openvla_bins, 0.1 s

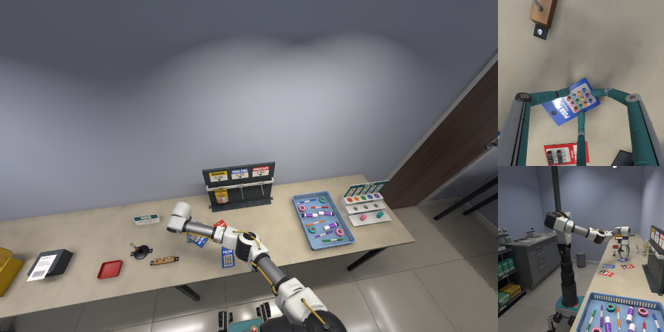R -334 424 1091, 0 69 72, 2 -72 69, 50, tips 0 -32 199, 26 15 199, -28 17 199. Base. Camera 1100, 0 -69 -72

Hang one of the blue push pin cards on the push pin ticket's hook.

137 117 120 138 114 116 51 128 128 128 128 128 128 128 128 128 128 128 128
